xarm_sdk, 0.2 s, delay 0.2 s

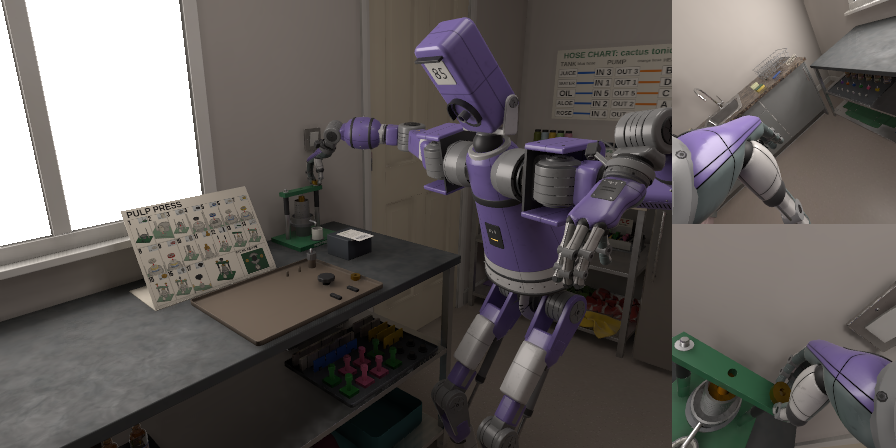R 175 -807 224, 0 0 -100, 20 -98 0, 22, tips 13 28 124, 24 66 125, 6 64 124, -10 40 62. L 329 452 322, 0 0 -100, -100 -9 0, 96, tips 15 12 123, 21 -106 124, 4 -106 125, -13 -107 122. Base. Camera 980 881 611, -44 -85 -29, -88 47 -3
right.set_servo_cartesian([175.2, -806.9, 224.0, -179.9, -0.1, 11.7])
right.set_gripper_position(191)
right.move_thumb(13.0, 28.2, 123.8)
right.move_index(24.3, 65.9, 124.8)
right.move_middle(5.7, 63.7, 124.1)
right.move_ring(-9.8, 40.1, 62.2)
left.set_servo_cartesian([328.6, 452.5, 321.6, 180.0, 0.0, -85.1])
left.set_gripper_position(850)
left.move_thumb(15.1, 12.0, 123.1)
left.move_index(21.1, -105.7, 124.2)
left.move_middle(4.0, -106.2, 125.3)
left.move_ring(-12.5, -106.9, 121.5)
base.move(0.0, 0.0, 0.0)

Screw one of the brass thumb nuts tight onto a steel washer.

right.set_servo_cartesian([177.4, -808.7, 225.3, -180.1, -0.1, -38.4])
right.set_gripper_position(64)
right.move_thumb(14.6, 36.1, 122.5)
right.move_index(23.9, 61.5, 124.4)
right.move_middle(5.6, 60.2, 123.7)
right.move_ring(-9.8, 40.1, 60.4)
left.set_servo_cartesian([328.9, 452.4, 321.5, 180.0, -0.1, -85.1])
base.move(-0.1, 0.0, 0.0)
